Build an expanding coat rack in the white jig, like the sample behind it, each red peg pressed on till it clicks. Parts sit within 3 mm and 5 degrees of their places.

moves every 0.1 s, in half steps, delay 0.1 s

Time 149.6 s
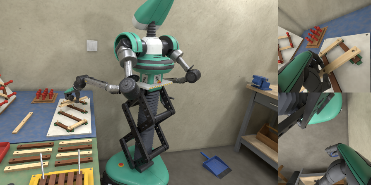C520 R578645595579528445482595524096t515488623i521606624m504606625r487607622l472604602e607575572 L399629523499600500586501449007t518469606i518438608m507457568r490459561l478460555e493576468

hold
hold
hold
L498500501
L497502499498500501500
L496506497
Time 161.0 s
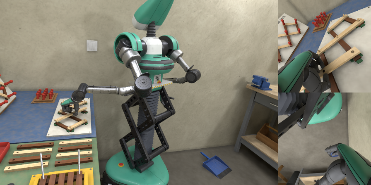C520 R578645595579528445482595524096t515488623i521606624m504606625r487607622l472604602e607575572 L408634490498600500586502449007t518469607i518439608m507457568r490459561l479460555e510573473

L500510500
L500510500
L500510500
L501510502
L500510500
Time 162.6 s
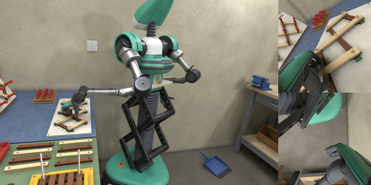C520 R578645595579528445482595524096t515488623i521606624m504606625r487607622l472604602e607575572 L408637490498600500586502449008t518470607i518437608m507457568r491459561l479460555e510574474

Lt500502500i500498500
Lt500503501i500498500
Lt500503500i500498500
hold
L500498500t500502499i500498500
L500486500t499504500i499495500m500500502r500500502l500500502
L500468500t499503500m500500504l500501502
L500454500t499502500m500500505r499500502l500501504
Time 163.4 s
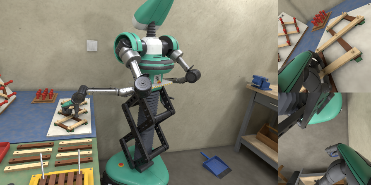C520 R578645595579528445482595524096t515488623i521606624m504606625r487607622l472604602e607575572 L408634490498600500586502449017t517476607i517431608m507457569r491460562l479460556e511573473

L500450500m500500504r499500502
L498464501
Li500500499r500500502
L500498500m500500501r500500502l500500501
hold
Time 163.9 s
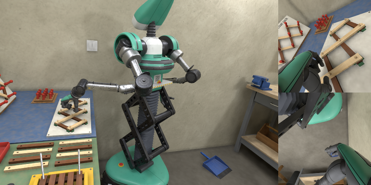C520 R578645595579528445482595524096t515488623i521606624m504606625r487607622l472604602e607575572 L408627490498600500586501449017t517476606i517430607m507457574r490460565l478461559e511571472

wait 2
Lt500500501i500499502
Lt501504508i500493510m499499510
Lt502517516i501480517m498489531
Lt499529516i505470514m499460547
Lt500530509i504475507m500447541
Lt498521502i505487501m502449521
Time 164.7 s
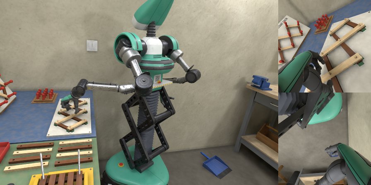C520 R578645595579528445482595524096t515488623i521606624m504606625r487607622l472604602e607575572 L408627490498600500586501449062t517497624i519404625m505437615r490460566l478461560e511571472

Lt498509499i503495500m501469504
Lt498503499i502497499m501486499
hold
L489492505t499494501i501507501m500505500
L468480516500498500500t500488501i501514501m500512500
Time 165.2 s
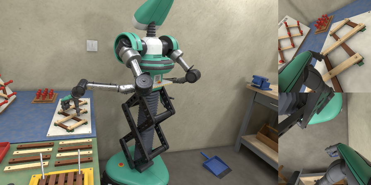C520 R578645595579528445482595524096t515488623i521606624m504606625r487607622l472604602e607575572 L408627490498600500586501449096t515511623i523395624m506394625r490460566l478461560e510571472

L439476531500496500500t500484501i500515501m500512500
L416482542500492500500t500487500i500512500m500511500e418552506
L401490552500490500500t500488500i500512500m500512500e404562517
L398492560500486500500t500487500i500512500m500512500e398552518
L401490563500482500500t500486500i500512500m500512500
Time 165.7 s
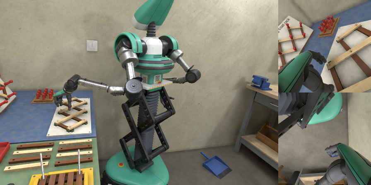C520 R578645595579528445482595524096t515488623i521606624m504606625r487607622l472604602e607575572 L389623500499600500589501455062t515492624i524416626m506413626r490460566l478461560e490582473

L406490567500478500500t500489500i500512500m500512500
L407492571500474500500t500491500i500511500m500512500
L409492574500472500500t500492500i500506500m500511500
L411492578500470500500t500498500i500504500m500506500
L414494581500468500500t500497500m500503500
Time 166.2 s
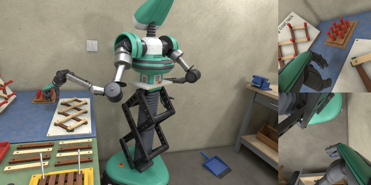C520 R578645595579528445482595524096t515488623i521606624m504606625r487607622l472604602e607575572 L365621517500600500597500475030t515476625i524432626m506431626r490460566l478461560e463588481

L417494582500466500500t500498499i500503499m500502499l501500499
L424494583498464501500t500499500i500501500m500501500l501500500
L431492584498462501500t500499500i500499500
L438494583500460500500i500499500
L447496574500464500500
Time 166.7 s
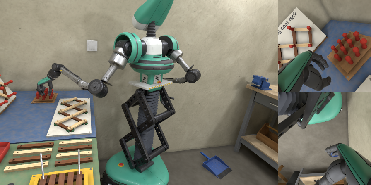C520 R578645595579528445482595524096t515488623i521606624m504606625r487607622l472604602e607575572 L345619538500600500600500507026t515474624i524433625m506433625r490460566l479461560e440589501

L460502559500472500500
L475504541500482500500
L490506520501490502500
L498506505
hold
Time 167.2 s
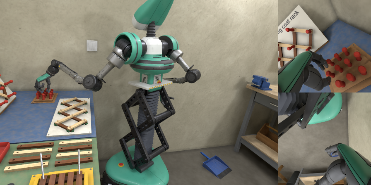C520 R578645595579528445482595524096t515488623i521606624m504606625r487607622l472604602e607575572 L337620548500600500596500527026t515474624i524433625m506433626r490460566l479461560e434587513

hold
hold
L497516495500502500500
L497532488
L499536489
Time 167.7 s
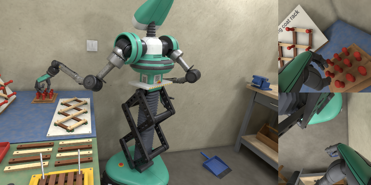C520 R578645595579528445482595524096t515488623i521606624m504606625r487607622l472604602e607575572 L337622548500600500597500526026t515474624i524433625m506433626r490460566l479461560e434588512

L500530496
L500518500
hold
hold
Lt500497500i500502500m500503500
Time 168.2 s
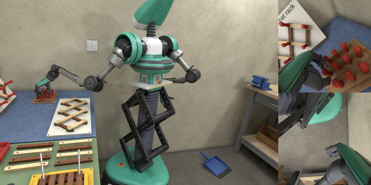C520 R578645595579528445482595524096t515488623i521606624m504606625r487607622l472604602e607575572 L337627547500600500597500526026t515474624i524433625m506433626r490460566l479461560e435588512

Lt500495500i500504500m500506500
Lt500495500
Lt500495500i500504500m500506500
Lt500496500i500504500m500506500
Lt500501500m500501500
Lt500501500i500504500m500500499
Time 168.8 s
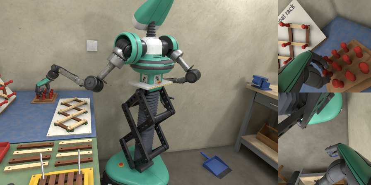C520 R578645595579528445482595524096t515488623i521606624m504606625r487607622l472604602e607575572 L337627547500600500597500526014t515469625i524439625m506440626r490460566l479461560e435588512

Li500504501
Li500504500
Li500505500
Li500507500
hold
